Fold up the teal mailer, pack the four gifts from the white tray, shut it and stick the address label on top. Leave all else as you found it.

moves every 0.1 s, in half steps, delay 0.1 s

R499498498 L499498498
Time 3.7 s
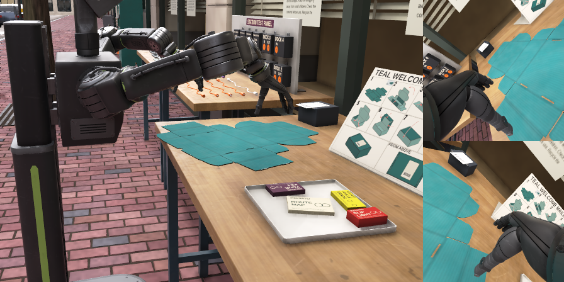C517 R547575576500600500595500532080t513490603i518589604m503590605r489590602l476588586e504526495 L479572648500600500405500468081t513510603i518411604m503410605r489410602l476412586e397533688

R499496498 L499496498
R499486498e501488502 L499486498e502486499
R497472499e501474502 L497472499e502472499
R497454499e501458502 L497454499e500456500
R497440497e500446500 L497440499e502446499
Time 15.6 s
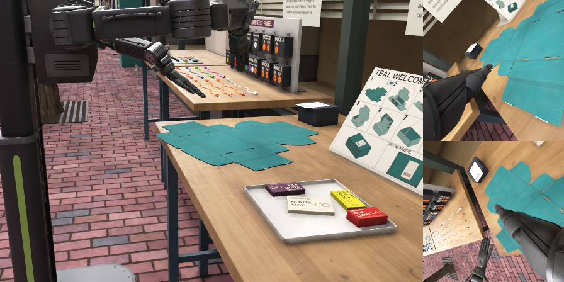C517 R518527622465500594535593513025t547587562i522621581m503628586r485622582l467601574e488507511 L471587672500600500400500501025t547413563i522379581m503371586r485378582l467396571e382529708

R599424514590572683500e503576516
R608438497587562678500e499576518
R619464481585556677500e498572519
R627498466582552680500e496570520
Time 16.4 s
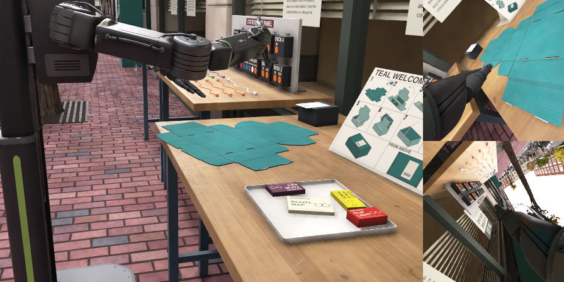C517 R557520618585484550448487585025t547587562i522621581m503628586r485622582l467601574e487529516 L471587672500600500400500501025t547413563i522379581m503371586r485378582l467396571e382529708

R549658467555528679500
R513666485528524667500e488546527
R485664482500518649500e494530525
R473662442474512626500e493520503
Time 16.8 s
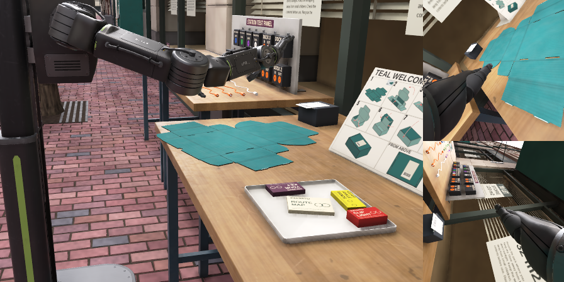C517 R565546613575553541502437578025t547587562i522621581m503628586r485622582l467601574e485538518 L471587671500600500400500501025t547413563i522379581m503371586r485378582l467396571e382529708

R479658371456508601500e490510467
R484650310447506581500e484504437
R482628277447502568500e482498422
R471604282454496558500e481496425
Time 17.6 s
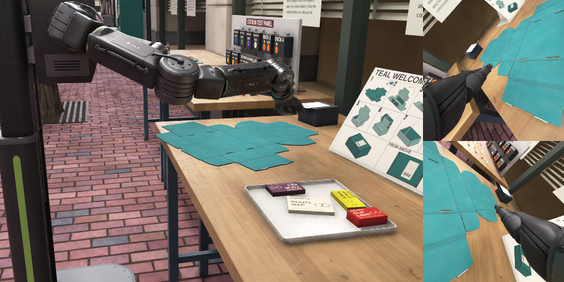C517 R555585564509599504537492592025t547587562i522621581m503628586r485622582l467601574e480541504 L471587671500600500400500501025t547413563i522379581m503371586r485378582l467396571e382529708

R479512439492496517500
hold
hold
hold
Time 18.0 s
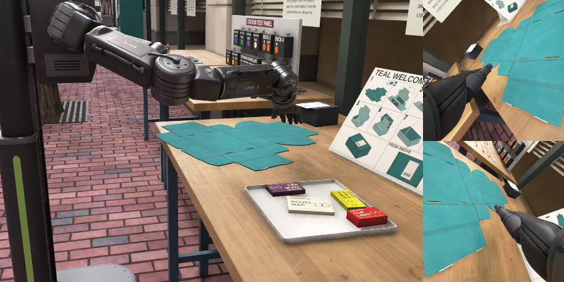C517 R551587554500600501536500593025t547587562i522621581m503628586r485622582l467601574e478540500 L471587671500600500400500501025t547413563i522379581m503371586r485378582l467396571e382529708

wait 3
R497498499
R497496499
hold
hold
R497498499
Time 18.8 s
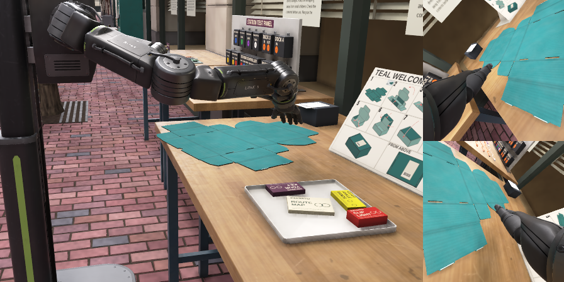C517 R551587554500600500536500593025t547587562i522621581m503628586r485622582l467601574e478540499 L471587671500600500400500501025t547413563i522379581m503371586r485378582l467396571e382529708

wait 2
R497510499 L499510498
R497522499 L500526500
R497544499 L502552499
R499560498 L503574501500502500500
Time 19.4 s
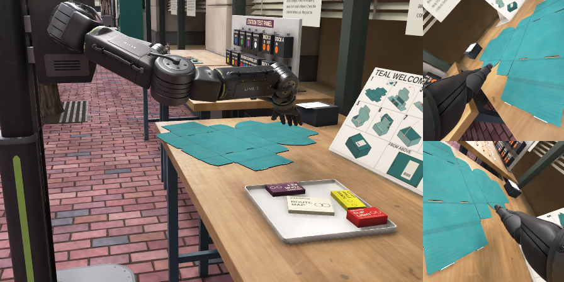C517 R551589554500600500536500593025t547587562i522621581m503628586r485622582l467601574e478541500 L471589671500600500400500501025t547413563i522379581m503371586r485378582l467396571e382530708

R501574497 L502592499
R499582498 L502600499
R498584496 L502592499
R497580499 L500580500
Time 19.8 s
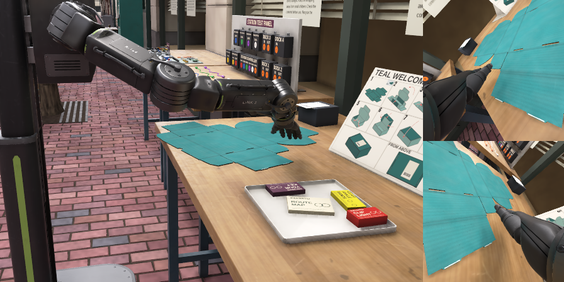C517 R551600554500600500536500593025t547587562i522621581m503628586r485622582l467601574e478545503 L472603672500600500400500502025t547413563i522379581m503371586r485378582l467396571e384536706

R497568497 L499564498
R497558499499500498500 L495552498502502499500
R496546495 L483536497502508499500
R491538495 L474522496500514500500
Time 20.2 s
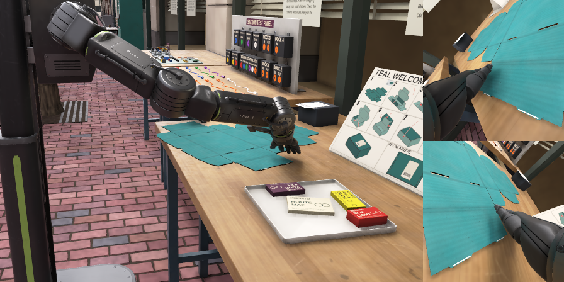C517 R551611554500600500536500593025t547587562i522621581m503628586r485622582l467601574e477549507 L472613672500600500400500502025t547413563i522379581m503370585r485378582l467396571e385542704

R476526491500504500500 L470512496501516502500m501503503
R458516484500506500500m501499501 L472508495499516503500i500502502m502503504r500499499
R439510477498510501500i500498502m502498503e462506421 L474506496500514504500m502504505
R425508470496510502500i501497503m502498503 L474504496500512504500i501502502m502505506
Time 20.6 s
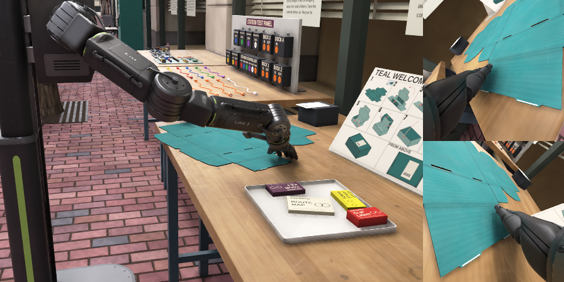C517 R548615552501600501538499593028t547587562i521623579m502632581r485623581l467601574e475552506 L468615671501600500401501510028t547413563i522378580m502367580r485376580l467396571e383541704

R417506467496512502500i502498502m502497504 L476504496502512504500m502506507r500501501
R414506466497512503500i502498502m502495506r501498502 L474504496502512504500m502507508r500502502
R413506467497512503500i502497503m502494507 L476504496500512504500i501503502m502506506r500501501
R413504469497512503500r501497503 L476504496500512504500i501503503m502506507r501502502
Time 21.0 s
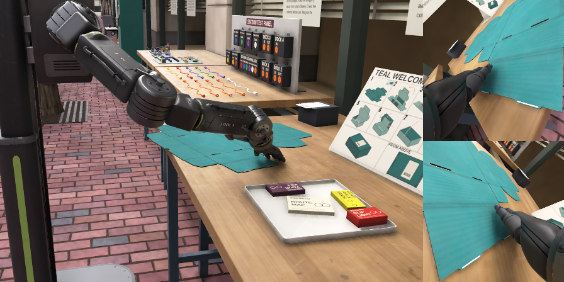C517 R537615548502600501544498590027t547587562i522622579m503633581r485623580l467601574e467551491 L465615671502600500401502516027t547413563i522378580m503368581r485377580l467396571e382539705

R413506469497510503500m502494507 L476504496500512504500r501503503
R413506469497510503500i502497503 L476504496500512504500m502507508
R413506467497512503500m501494508r501497503l500502498 L476504496500512504500r501503503
R413506467497512503500i502497503m501493508 L476504496500512504500i501503503
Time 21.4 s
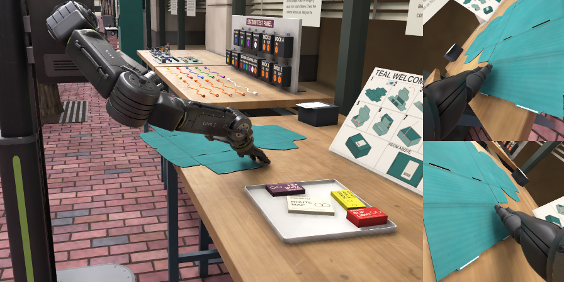C517 R524615544502600501550498587026t547587562i523621580m504632581r485622581l467602574e459548480 L462615670502600500403502522026t547413563i522379581m503368582r485378581l467396571e380536706

R413506467497512503500m501492509r501497504 L477504497502512504500m502507508r501503503
R413506469496512506500i501497503m501491510 L479504497502512505500i501503503m502508509r500502502
R415506468496512506500m501491510l499500499 L480506496501510506500i501503503
R415506468496512506500i500498503m501490511r500498502 L483506497501508506500m502508509
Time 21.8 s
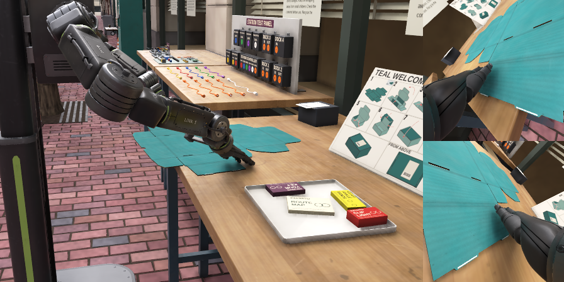C517 R512615539502600502556497583025t547587562i524620581m504631583r486621582l467603572e452543471 L460615670502600500404502528025t547413563i522380581m504369583r485379582l467396571e379534706

R415508468495512504500l500500499 L483506497501508506500m502509510
R416508470495512504500i499498503m501489511l500500499 L483506497501508506500
R424508473496510506500l500500499 L485506496501508506500i501502503m502510511r501501502
R437506478496508506500i499498502m501489512r500499502 L485506496m502511511
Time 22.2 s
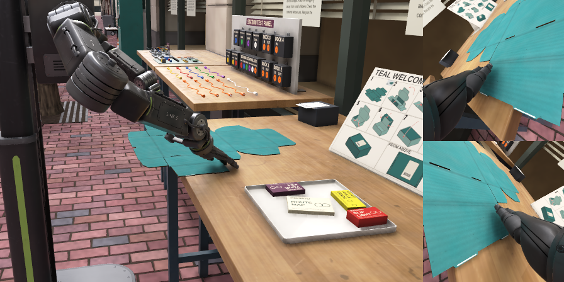C517 R500615535503600502562497579025t547587562i523620582m503631583r485621582l467601574e445537465 L458615670502600500405502532025t547413563i523380582m503369583r485379582l467396571e378533707

R456508485m502488512l499503497 L488506497502504505500i501503504m502511512r501502503
L490506498502504505500i501501502m503512512
R484508494r500499501 Lm503512513
Rr500499502 Li500501501m503513513
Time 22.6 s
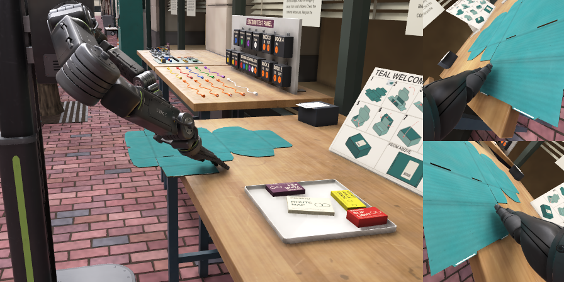C517 R494614533502600502564497577025t547587562i522620582m503630584r485622582l466602573e442533462 L457615670502600500406502534025t547413563i523380582m503370584r485379583l467396571e378532707

Rm502487513l500500499 Li500504504
Ri501499502r501499501 Li500501501m503512512
R492506497m502486513r501500499 L495506498r500501501
R492498497r501500500l501500500 L493498499i500500499m503512512
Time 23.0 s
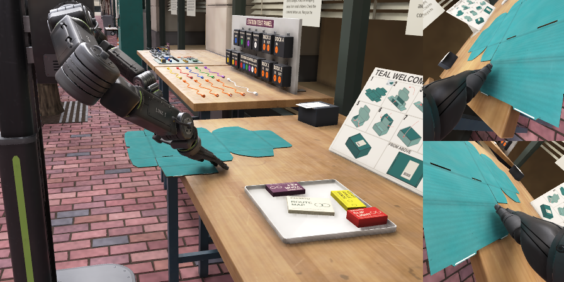C517 R494614533502600502564497577025t547587562i522620582m503631584r485622582l467601574e442533462 L457614670503600499406503534024t547413563i523381583m503370585r485379583l467396571e378532707

R489488496i500499501r500499500 L490488498i500500499
R482482495m502486513l500502497 L485482496i500499498m504512511r501500500
R473478495i500501499r499500500 L477478493m503511510r500499498
R456484491i500501498 L462482484
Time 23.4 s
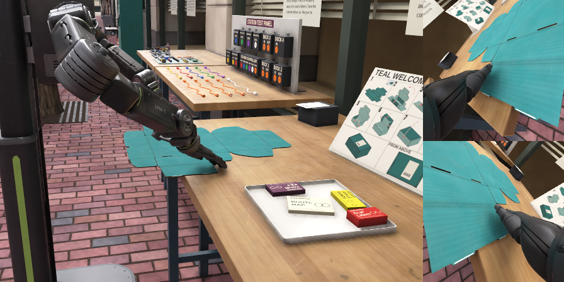C517 R493612532501600501564498577022t547587562i523619583m504624590r486621583l468601575e441531461 L456612669502600500406502534021t547413563i523382585m505375590r486380584l467396571e377531707

R442490489m501492507 L447490480m500506505
R438500489l499502497 L444498477m499503502r500499499
R441508492i500499500m500496503 L447506480m499501500
R454518495i500499500m500498501 L459516483
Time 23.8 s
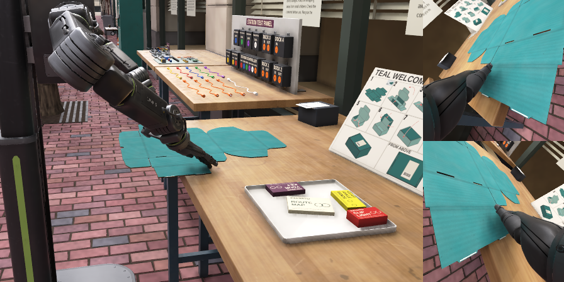C517 R485611531501600500564499577019t547587562i522618584m504619595r485621582l467601574e439526460 L449611667500600500406500534019t547413563i523382585m505380595r485379582l467396571e374526707

R470524496i500503496m501499501 L474522490m500497498
R488520499i500504495m502499501 L491520495m500499500
R503514503m503498502 L506514499m501500500
R513510505i501503496m504497503 L516510501i500498497m502501501
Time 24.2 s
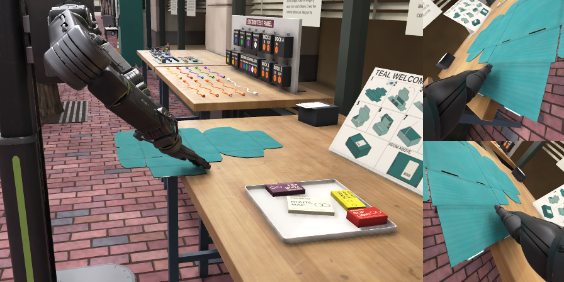C517 R481613530501600501564498577022t547587562i522618584m501626589r485621582l467601574e439525459 L445613666501600500406501534023t547413563i522381584m503373588r485378581l467396571e373526707

R519506507i501503496m504498502 L521506503i500498497
R518498505m503498502 L518496505i500498497
R511486504i500502496m501498502 L512484503i500498497m500502502
R507476501i500502496m500498502 L508474503i500498496
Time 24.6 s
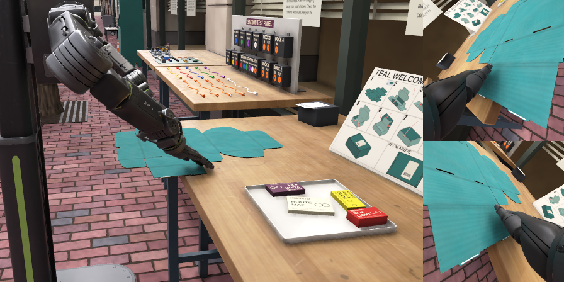C517 R484613531501600501564498577023t547587562i523619583m506627587r485621582l467601574e439527460 L448613666501600500406501535024t547413563i523381583m505372587r485378581l467396571e374527707

R503470501i500500499m499499501 L504470500i500500498m499501501
R500474500m498502498 L501476502i500500499m499498498
Ri500499500m498503497
Ri500502497 Li500500499m499498498
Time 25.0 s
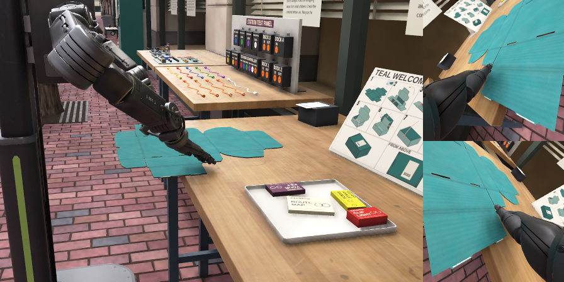C517 R485609531500600500564500577022t547587562i522618585m505627588r485621582l467602574e439524459 L449609666500600500406500535023t547413563i522382585m504373587r485378581l467396571e374525708

Li500497496
L499498498
hold
R496498500 L495498498
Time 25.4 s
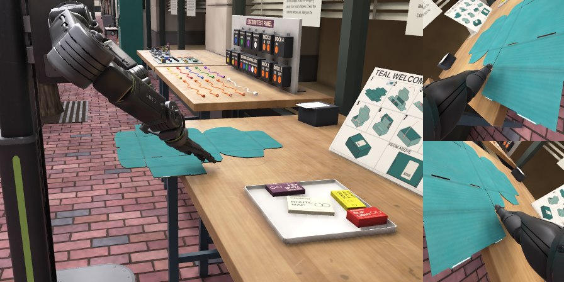C517 R485609531500600500564500577023t547587562i522618585m504629586r485621582l467602573e439524459 L449609666500600500406500535023t547413563i522382585m503371586r485378581l467396571e374525708

R480498496 L483500497
R464500492 L469500494
R451502489500502500500 L456502491
R451506489 L453506488
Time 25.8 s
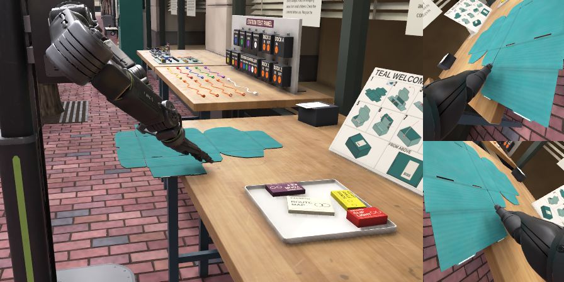C517 R482609531500600500564500577023t547587562i522618585m504629586r485621582l467602573e439522459 L446609666500600500406500534023t547413563i522382584m503371586r485378581l467396571e373524708

R460516490 L463516491
R473524495 L474524492
R488526497 L487526495
R495524498 L494524496
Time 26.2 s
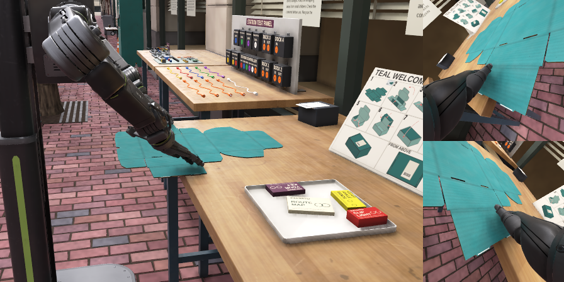C517 R476611529500600500565500576023t547587562i522618585m504629586r485621582l467602573e438520458 L441611664500600500406500534023t547413563i522382584m503371586r485378581l467396571e371522708

R497516499 L497516499
R499510498 L500510500
R510508502i501502497 L511506504i501498497
R522506505i501502497m500498502 L521506508i501498497m501502502
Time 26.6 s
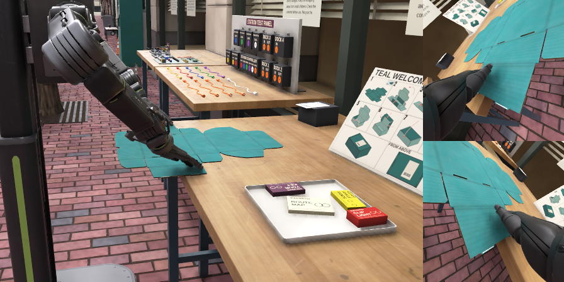C517 R476613529501600501565499576025t547587562i522619583m504631584r485621582l467602573e438522458 L440613664501600500406501535025t547413563i522381583m503370584r485378581l467396571e371523707

R532506507i501502497 L531504510i501498497m501502503
R537504509i501502497m500497504 L535504510i501498497m501503503
R537504509i501502496l500500499 L535504510i501498496m500503504
R538504511i501501496m499496505 L537504509i500499496m500504504
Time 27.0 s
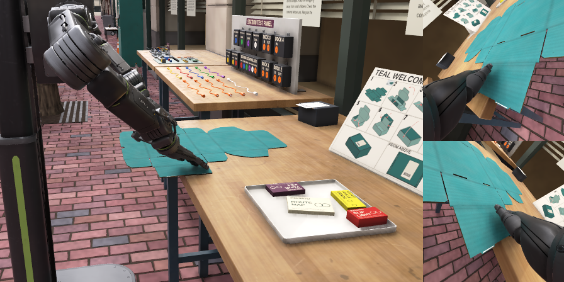C517 R481613530501600501565499576025t547587562i522620582m504631583r485622582l467602573e438525459 L445613666501600500406501535025t547413563i523380583m504369583r485378581l467396571e373525707

R538504511i501501496 L537504509m500504504
R537504509i500501498m499495505l500500499 L535502508i500499497
R527504507496498502500i500499501r501500500l499503497 L527502505i500500501m499504505
Ri499498503m499495506
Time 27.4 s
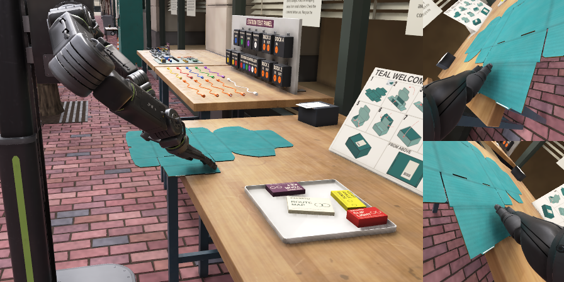C517 R486613532501600501564498576026t547587562i523622579m504631583r485622582l467600576e440528460 L450613667501600500406501535026t547413563i523379579m504370583r485378581l467396571e375528707

Ri499499502m499495505
Ri500500501m499495506 Lm499505506
Ri500501500m500494506l500500499
Rm500495506r499500500 Lm499505506
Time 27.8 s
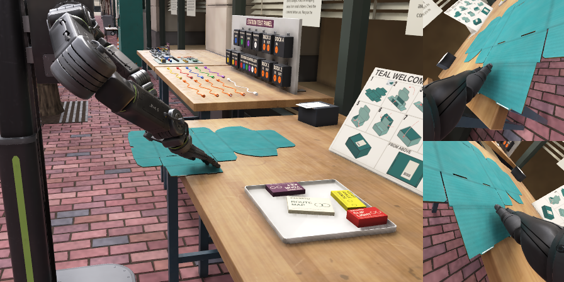C517 R488613532502600501564498577025t547587562i522620581m503630584r486622582l466603573e440529461 L452613667501600500406501535025t547413563i523380581m504370584r485378581l467396571e376529707

R500502500m500494507 L500502500
R500494500i500500499l501500500 L500494500m499505505
R500484500i500499500 L500486500
R500472500l500502497 L500474500
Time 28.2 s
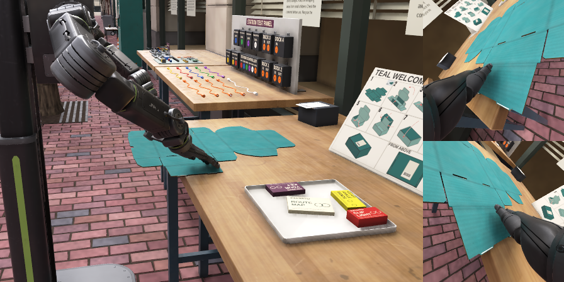C517 R488613532502600501564498577025t547587562i522621581m504629586r485622582l467601575e440529461 L452613667501600500406501535025t547413563i523380581m504371586r485378581l467396571e376529707

R500466500m499495505 L498464501501500502500
R507470497501498502500m499498502 L493462503498506496500m500501501
R518478496504494498500m500503497 L486464504497514493500m500497497
R535488495505488498500m500505495 L479474497496524491500
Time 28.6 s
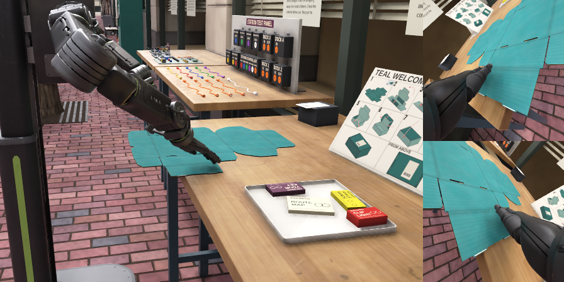C517 R489608532500600500563500577022t547587562i522620581m503624591r485622582l467601575e441526460 L452608668501600500407501536023t547413563i523380581m503375589r486378581l467396571e375526708

R547494496506484495500l499502497 L472484482497530493500m500497497
R562498500508480494500 L465492461498536495500
R573500502510478493500 L458498442497542497500
R583504508511474495500 L452502428497546497500
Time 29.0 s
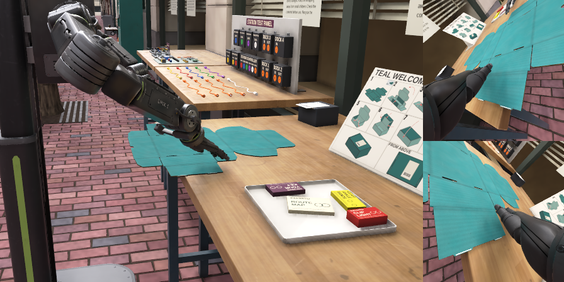C517 R496608532502600504557496582024t547587562i522620581m503629586r485622582l467601574e442527461 L448605665505600498414505550025t547413563i523380581m503371586r486378581l467396571e372521708

R588506515511470495500 L450504419497550499500
R591508520511468495500 L452504414497552499500
R590510525513468494500 L453504411497552499500
R591510527513468494500 L455504411497552499500
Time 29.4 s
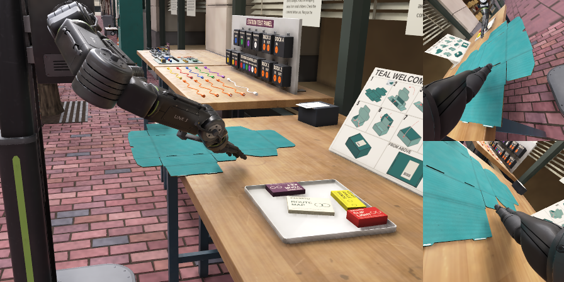C517 R510609534503600509543490590024t547587562i522620581m503629586r485622582l467601574e447535465 L440606652505600495430506571025t547413563i523380581m503371586r486378581l467396571e372522708

R590512529513468494500e559566572 L458506412497550497500
R590510529513468494500 L463512424497544499500
R588510528510468493500 L472518438497534499500
R579510528508472494500 L481530458499522498500
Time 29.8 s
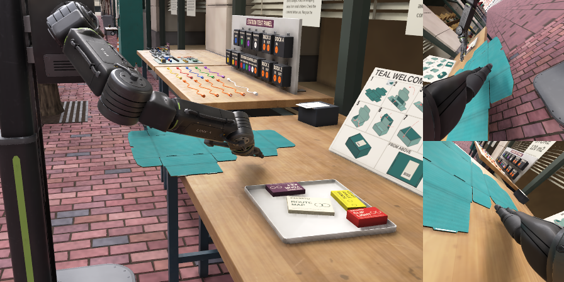C517 R525611538503599517527483595024t547587562i522620581m503629586r485622582l467601574e456546476 L434607639504600493451508587025t547413563i523380581m503371586r486378581l467396571e375528707

R564514526506476495500 L488542475499514498500e520534495
R548516524505484498500 L492550488
R534516522505488498500 L497552493
R520518520 L497550497
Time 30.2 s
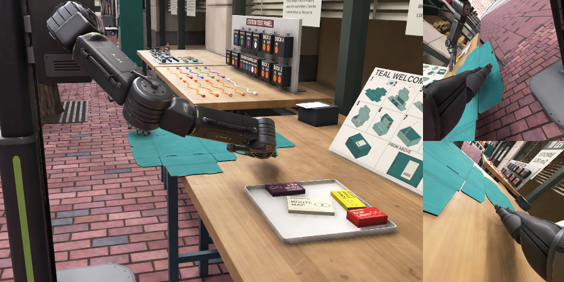C517 R535613543502598521514479597024t547587562i522620581m503629586r485622582l467601574e465552489 L432614635504600492458509590025t547413563i523380581m503371586r486378581l467396571e378534706

R511518519501496497500 L497546499
R504516523 L497532499r500501501
R500508533 Lm501502502
R496504554 L498508501m501501501r500501502
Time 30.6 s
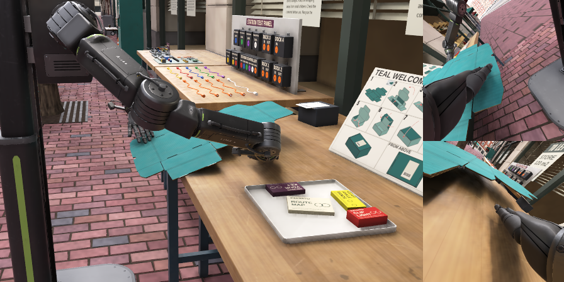C517 R537616546503597522512477597024t547587562i522620581m503629586r485622582l467601574e468554496 L432620635504600492458509590025t547413563i523380581m503371585r485377580l467396571e379538705

R495502575
R492500594
R493500606 L500500500501500502500
R492500607e520506548
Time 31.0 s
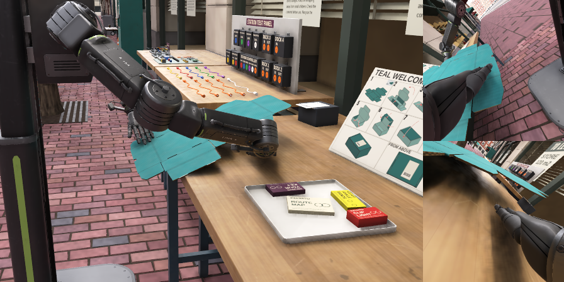C517 R537617557503597522512478597024t547587562i522620581m503629586r485622582l467601574e470556500 L432621635505600492458509590025t547413563i523380581m504371586r485376580l467396571e379538705

R494502602
R494500584
R495500562
R495498537 L499488498r499502503
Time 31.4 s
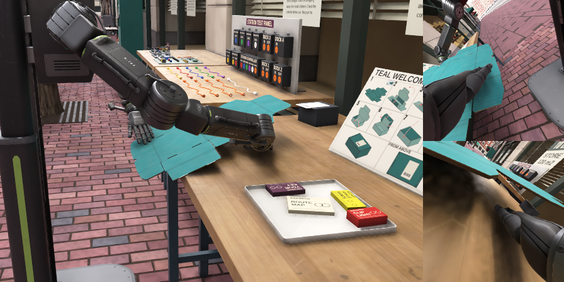C517 R536617573503598522512478597024t547587562i522620581m503629586r485622582l467601574e472557507 L432620635504600492458509590025t547413563i523380581m504371586r486377580l467396571e380538705

R498498519 L499474498503498501500
L499456498503496501500
L499444498500494500500r499503503
L500438496500492500500r499500500
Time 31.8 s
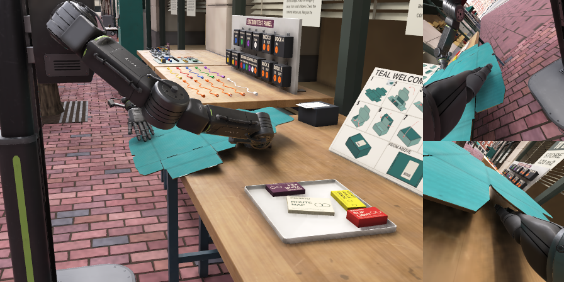C517 R536617576503597522512478597024t547587562i522620581m503629586r485622582l467601574e473557509 L432616635504600493457508590025t547413563i523380581m504371586r485379583l467396571e379537706

L503440488499490498500r500499498
L513456470498480496500
L522476452495470494500
L535492436492460493500
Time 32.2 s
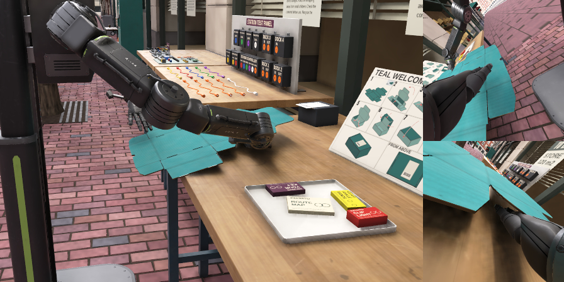C517 R536617576503597522512478597024t547587562i522620581m503629586r485622582l467601574e473557509 L433608633505600492451509587025t547413563i523380581m504371586r485380584l467396571e377533706

L541502426491454491500
L547504419491450489500
L549506419492448486500
L551506415492448486500
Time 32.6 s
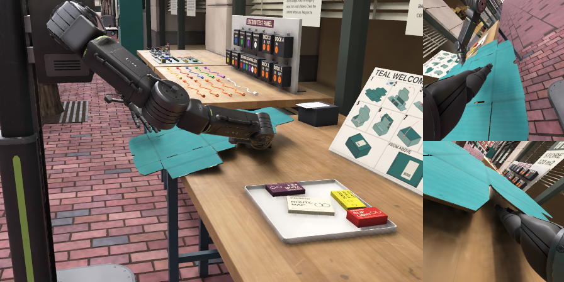C517 R536617576503597522512478597024t547587562i522620581m503629586r485622582l467601574e473557509 L440608622511599490433515573025t547413563i523380581m504371586r485381585l467396571e378545702

L554508416492448486500
L555508413492448488500e494634380
L557508413492448488500
L561508411492448488500
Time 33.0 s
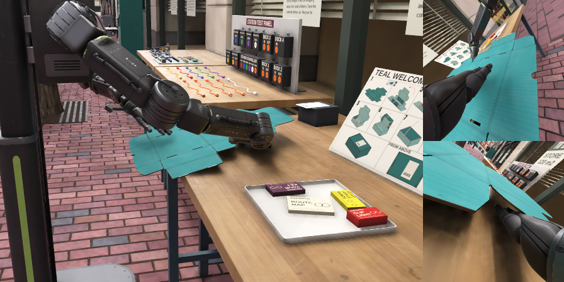C517 R536617576503597522512478597024t547587562i522620581m503629586r485622582l467601574e473557509 L449610609520597490417523551025t547413563i523380581m504371586r485381585l467396571e376566688

L561510411492450488500
L555520422493456490500
L544534436495466494500
L527548459498478495500
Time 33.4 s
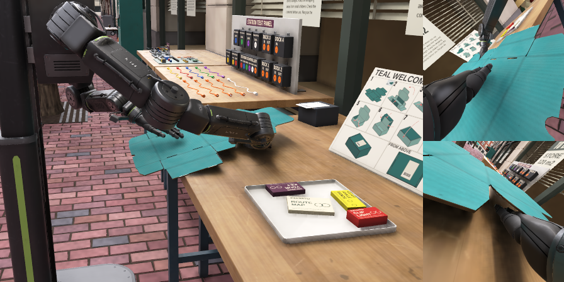C517 R536617576503597522512478597024t547587562i522620581m503629586r485622582l467601574e473557509 L458612596528596493408529527025t547413563i523380581m504371586r485381585l467396571e375582665

L513558476
L504556489e498506481
L498552496
L497540499r501499499
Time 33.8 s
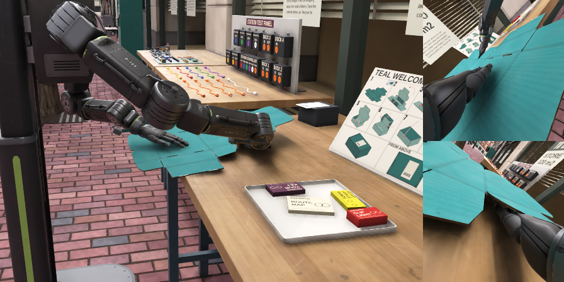C517 R536617576503597522512477597024t547587562i522620581m503629586r485622582l467601574e473557509 L461619592531595494407532519026t547413563i523379581m503369583r484378581l467396571e374586655

L497528499r502500500
Ll499500499
Lr503501501l499500499
Lr503502502l499500500
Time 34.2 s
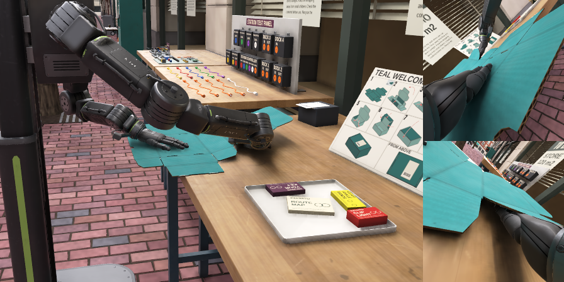C517 R536617576503597522512477597024t547587562i522620581m503629586r485622582l467601574e473557510 L461622592534594494408534519028t546412562i523376577m503367581r484375578l467396570e373586654

Li500504505m501505506r503503502l500501502
R500494500 Lm501506507r503503503l500502503
R500486504500496500500 Li500505506m501508509r503504503l500501501
R501472508500492500500 Lm501508510l500501501
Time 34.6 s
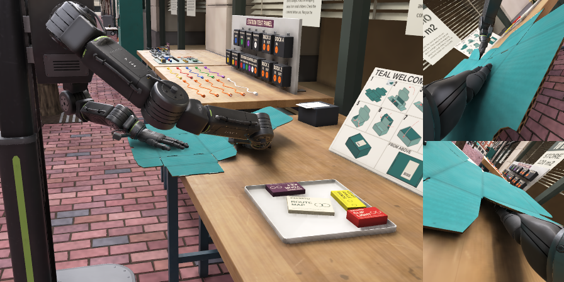C517 R536617576503597522512477597024t547587562i522620581m503629586r485622582l467601574e473557510 L461622592534594493408535519028t547412562i523376577m503368581r484375578l466396571e373586654

R499450516499486503500 Li500506507m501509510r503503502l500501501
R493430519500480504500 Lm501509511r503506505l501502501
R476416515499476512500 Li500506507m501509510r502505505l500501500
R458412508499474518500 Li500506507m501509510
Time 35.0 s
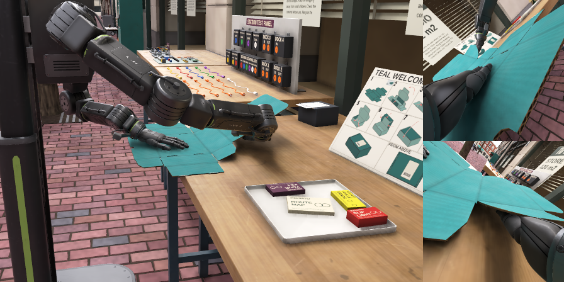C517 R535610578500597523504477597024t547587562i522620581m503629586r485622582l467601574e475555510 L461621592534594493408535519027t546413562i522377578m503368582r486377578l466397572e373586654

R437416498498474525500e510466469 Li500507508m501510511r501504505
R422426487496476530500e502470462 Lm502511511r501504506l501500499
R409436480496480535500e496474453 Li500507508m502511512l501500499
R401448475495484537500 Li500508509m502512512r501505506l501500499
